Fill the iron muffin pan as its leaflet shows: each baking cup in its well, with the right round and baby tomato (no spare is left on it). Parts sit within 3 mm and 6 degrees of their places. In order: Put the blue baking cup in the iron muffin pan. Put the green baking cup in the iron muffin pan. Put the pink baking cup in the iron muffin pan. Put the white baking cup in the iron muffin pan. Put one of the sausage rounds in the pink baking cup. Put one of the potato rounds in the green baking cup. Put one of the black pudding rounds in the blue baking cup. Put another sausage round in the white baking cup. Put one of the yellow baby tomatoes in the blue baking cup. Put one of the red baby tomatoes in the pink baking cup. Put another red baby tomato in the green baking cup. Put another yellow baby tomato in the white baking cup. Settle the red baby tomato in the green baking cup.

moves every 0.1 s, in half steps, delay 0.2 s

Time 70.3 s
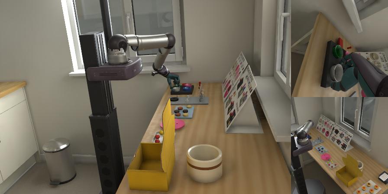C518 R548663786530591472569500573047t515505625i515588626m506544570r490540561l479539556e532560710

R497454490502500501500r500500502
R497434465506504502500m500500501r500500502
R496426431508510503500l500500501
R495432394511516506500e547438405
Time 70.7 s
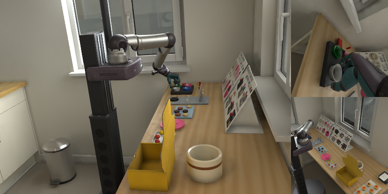C518 R548658784529592473569500572046t515505625i515588626m506544574r490540565l478539559e534556708

R495442368514520508500e548446388
R494456353515524510500e546456371
R495468345516526512500l501500500e540464363
R495478343517528514500
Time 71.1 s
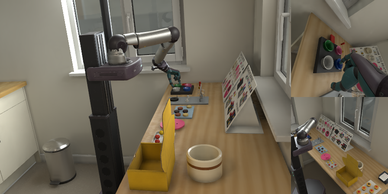C518 R547648767523594477575498566046t515505625i515588626m506544574r490540566l478539559e542546692

R493484341518528512500
R492492340518528512500e513482352
R492496340518528512500e504486344
R492502340518528512500e493494339
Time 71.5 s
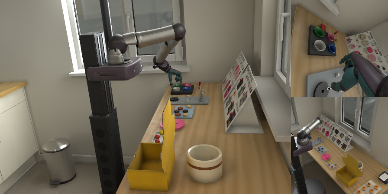C518 R546646746515597483583497555046t515505625i515588626m506544574r490540566l479539559e546542670

R493508341518528512500e481498334
R493514341518526512500e467500333
R492520346517524511500e456502340
R491526357515522510500e449506355
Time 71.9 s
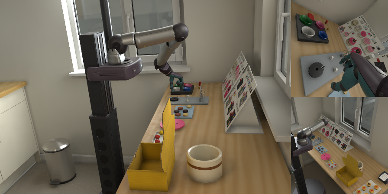C518 R546646721507599491591497542046t515505625i515588626m506544574r490540566l479539559e544541644

R491530376511518509500e449508375
R492534401508512506500
R494532427505508504500
R495522455
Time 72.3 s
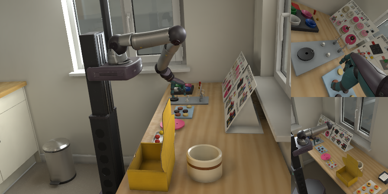C518 R545650700501600498595499531046t515505625i515588626m506544574r490540566l479539559e536542623

hold
R497504490
hold
hold
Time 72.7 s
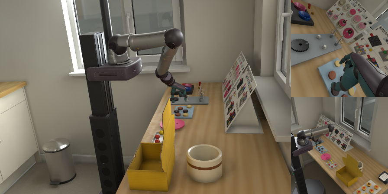C518 R544654693500600500596500529046t515505625i515588626m506544574r490540566l479539559e534544618

hold
R500510497t500511500i500489500
R500522497
R500530497t500510500i500491500
R498534496t500503500r500500499
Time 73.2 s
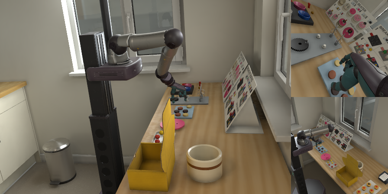C518 R544655693500600500596500529037t515511625i515582626m506544574r490540566l479539559e534545618

R497536498r500501500
R497536498t500501499i500496499r500500499
R498534499t500501500i500500499r500500501e498538499
R498532499i500501500
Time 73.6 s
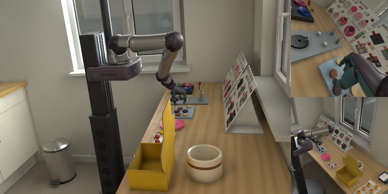C518 R544660692500600500596500529029t515516625i515576626m506544574r490541566l479539559e534550619

R498524499
hold
R497504500
hold
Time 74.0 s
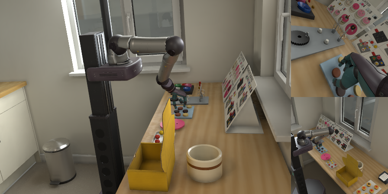C518 R544665692500600500596500529028t515517625i515577625m506544574r490540566l479539559e534554618

hold
Rt500512500i500488500
hold
Rt500504499i500497499r500500499
Rt500504499i501496499m500500498r500500497l500500498
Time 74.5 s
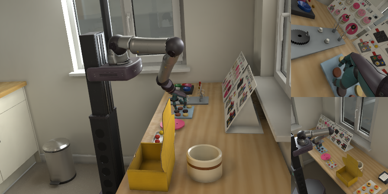C518 R544665692500600500596500529019t515523625i515570626m506544574r490540566l479539559e534554618

R498490499t500506499i501495499m500500497
R498474499m500500497r500500497l500500497
R501452508500494500500m500500497r500500497
R504432521500484500500m500500497r500501498l500501498
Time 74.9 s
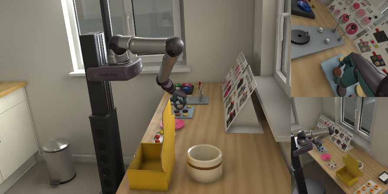C518 R544664692500600500596500529016t515525625i515569625m507544571r490540563l479539557e534553618

R509418543500472500500r500501498e507408523
R515412565500462500500
R519416582500456500500
R521426593500450500500
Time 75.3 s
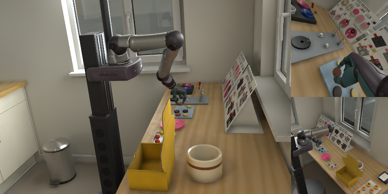C518 R545655696500600500593500537016t515526625i515569625m507544568r490541561l478540555e535541621

R523440597500448500500
R524450598502448501500e510430577
R524458598502448501500
R526464600503448500500
